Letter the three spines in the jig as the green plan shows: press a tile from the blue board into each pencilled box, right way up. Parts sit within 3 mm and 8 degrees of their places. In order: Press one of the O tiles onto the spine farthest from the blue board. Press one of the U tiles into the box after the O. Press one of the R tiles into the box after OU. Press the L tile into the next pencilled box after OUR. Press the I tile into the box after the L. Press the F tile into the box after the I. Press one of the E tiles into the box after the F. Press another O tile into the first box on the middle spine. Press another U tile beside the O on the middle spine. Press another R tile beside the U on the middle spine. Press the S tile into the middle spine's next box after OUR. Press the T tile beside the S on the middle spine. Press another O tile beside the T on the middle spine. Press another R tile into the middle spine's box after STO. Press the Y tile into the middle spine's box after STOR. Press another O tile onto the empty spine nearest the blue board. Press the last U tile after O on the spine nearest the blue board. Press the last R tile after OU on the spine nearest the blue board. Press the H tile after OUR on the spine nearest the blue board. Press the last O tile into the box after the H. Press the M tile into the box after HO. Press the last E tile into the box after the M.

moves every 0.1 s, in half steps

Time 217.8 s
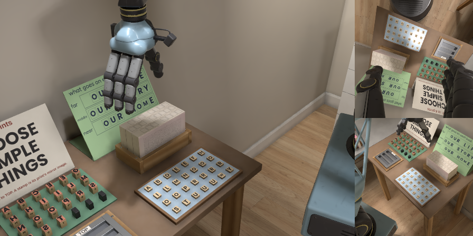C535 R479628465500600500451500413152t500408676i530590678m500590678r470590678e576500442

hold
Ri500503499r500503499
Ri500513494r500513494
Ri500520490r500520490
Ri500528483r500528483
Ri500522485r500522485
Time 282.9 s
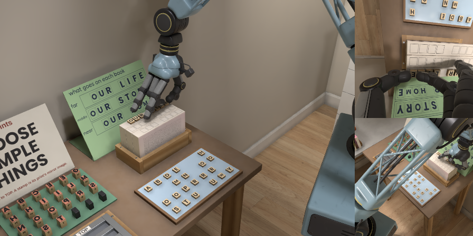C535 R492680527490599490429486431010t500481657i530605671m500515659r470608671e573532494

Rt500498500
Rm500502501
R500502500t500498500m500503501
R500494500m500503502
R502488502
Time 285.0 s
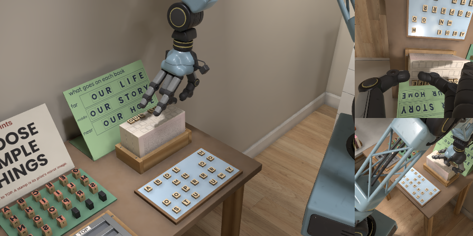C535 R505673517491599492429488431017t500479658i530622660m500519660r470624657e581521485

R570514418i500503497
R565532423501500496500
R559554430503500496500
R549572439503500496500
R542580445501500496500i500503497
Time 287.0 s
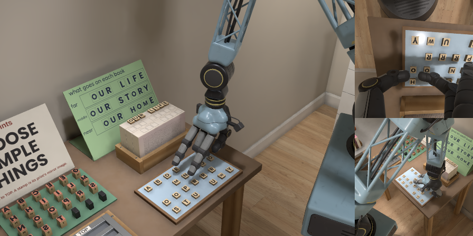C535 R528705490495600495429494430017t500479658i530622660m500519660r470624657e564525482

R498526502
R500518500t500502500m500498500
R502512500t500505500m500495500
R500506500
Rt500504500m500495500
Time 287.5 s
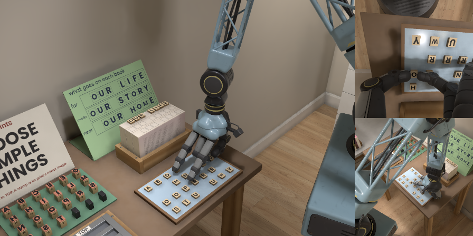C535 R528709490495600495429493430012t500481658i530623659m500517660r470624657e561529484

R500502500t500500499m500499499
Rt500501498i500499501m500496498r500495505
Ri500496504r500493506
Rt500502499i500494505r500493506
Ri500494505r500493506
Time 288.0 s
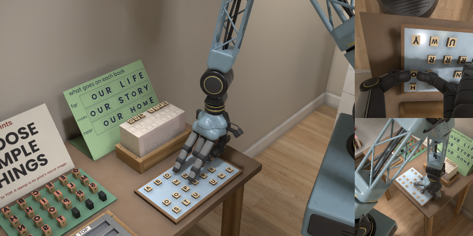C535 R528709490495600495429493430011t500482657i530619662m500516660r470619662e561529484

Ri500495504r500493505
hold
R500500500r500496503
R500494500r500494504
R498484500
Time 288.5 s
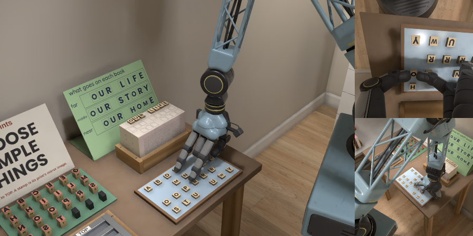C535 R527709490495600495429493430010t500482658i530615665m500515660r470614666e562529484

R492466500t500503499
R482448500r500496502
R463434501m500497499r500496502
R445424499498500502500r500496502
R435420499
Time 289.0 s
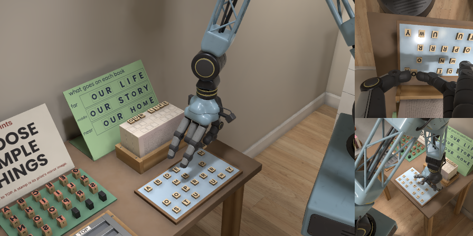C535 R520694490495600495429493430010t500482658i530614666m500515660r470606670e569520477

R433422499498500502500
R425426499495500503500
R420432502
R413450505
R401468504497500504500
